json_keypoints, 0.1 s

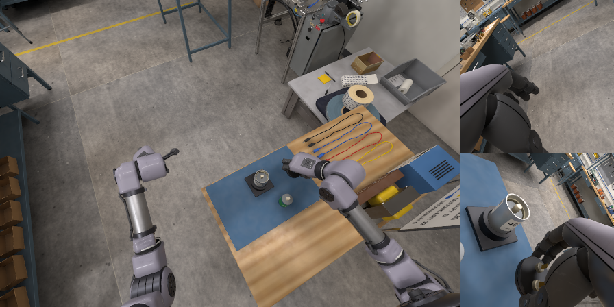R 390 -332 121, 18 -15 -97, 72 69 2, 48, tips 14 16 124, 23 78 125, 5 78 125, -12 41 57, -27 39 52. L 587 178 124, 8 -2 -100, -85 -52 -6, 96, tips 15 12 123, 26 -105 124, 5 -106 125, -16 -106 122, -40 -102 103. Base. Camera 218 -18 826, 41 -12 -90, -29 -96 0
{"right": {"points": [368.5, -313.9, 238.1, 365.3, -355.8, 120.7, 414.3, -309.1, 122.2], "thumb": [14.1, 15.7, 124.1], "index": [23.4, 78.5, 124.9], "middle": [5.0, 78.3, 125.0], "ring": [-11.6, 41.4, 57.0], "little": [-27.5, 39.0, 52.0]}, "left": {"points": [576.7, 180.8, 243.5, 537.4, 148.2, 120.3, 636.4, 208.3, 127.5], "thumb": [15.0, 12.0, 123.1], "index": [25.9, -105.4, 124.4], "middle": [5.0, -106.2, 125.3], "ring": [-16.1, -106.4, 121.7], "little": [-39.7, -102.0, 103.2]}, "base": [0.0, 0.0, 0.000]}

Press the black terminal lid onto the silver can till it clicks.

{"right": {"points": [372.6, -261.7, 256.6, 382.1, -299.2, 139.9, 414.4, -257.0, 141.1], "thumb": [19.0, 52.7, 113.1], "index": [21.4, 58.7, 120.9], "middle": [5.0, 59.4, 119.1], "ring": [-11.4, 41.2, 57.1], "little": [-27.4, 39.7, 50.7]}, "left": {"points": [576.7, 181.4, 243.5, 537.3, 148.8, 120.4, 636.3, 208.8, 127.5]}, "base": [0.0, 0.1, 0.000]}
